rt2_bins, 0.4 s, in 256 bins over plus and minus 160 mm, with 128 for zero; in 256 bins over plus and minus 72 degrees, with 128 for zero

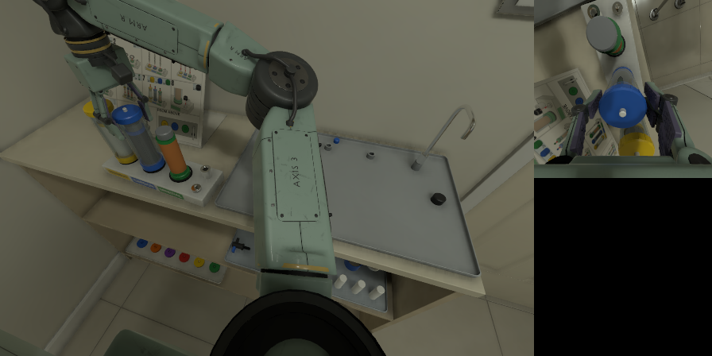R 547 446 1024, 0 0 -100, -95 32 0, 66. Base. Head 18 49. Camera 230 24 1328, 62 20 -75, 31 -95 0

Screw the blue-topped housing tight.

0 128 128 127 128 128 132 155 128 128 128 128 128
